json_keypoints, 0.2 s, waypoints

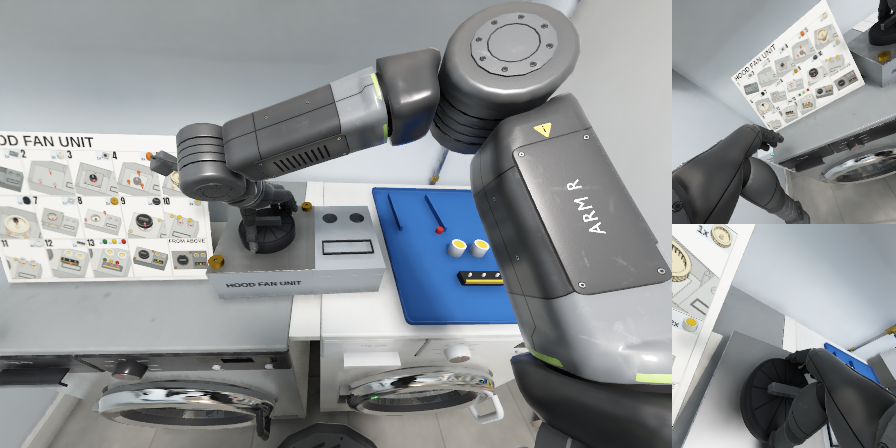R 515 -22 116, 0 2 -100, 82 -57 -1, 96, tips 8 -15 121, 23 110 122, 6 110 124, -12 106 122, -28 102 104. L 331 422 204, 0 0 -100, -100 9 0, 96, tips 15 12 123, 21 -106 124, 4 -106 125, -13 -107 122, -28 -104 102. Base. Head -20 35. Camera 142 -27 445, 69 -28 -67, -34 -94 5
{"right": {"points": [514.3, -23.9, 235.9, 467.2, 11.1, 116.3, 562.5, -55.1, 115.6], "thumb": [8.0, -14.7, 121.2], "index": [23.4, 110.1, 122.3], "middle": [5.8, 109.7, 124.3], "ring": [-11.6, 105.6, 121.8], "little": [-27.9, 101.9, 103.6]}, "left": {"points": [331.3, 422.0, 324.1, 273.6, 427.2, 204.0, 389.1, 416.6, 204.1], "thumb": [15.1, 12.0, 123.1], "index": [21.1, -105.7, 124.2], "middle": [4.0, -106.2, 125.3], "ring": [-12.5, -106.9, 121.5], "little": [-28.1, -104.4, 102.2]}, "base": [0.0, 0.0, 0.000], "head": [-0.350, 0.610]}

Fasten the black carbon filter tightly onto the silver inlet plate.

{"right": {"points": [514.2, -24.9, 234.9, 468.6, 10.7, 115.0, 560.9, -57.8, 114.7], "thumb": [16.6, -2.7, 124.3], "index": [19.3, 98.2, 125.2], "middle": [4.1, 101.2, 125.9], "ring": [-12.3, 100.6, 123.4], "little": [-27.8, 102.5, 103.7]}, "left": {"points": [331.3, 421.9, 324.0, 273.6, 427.1, 203.9, 389.1, 416.5, 204.0]}}
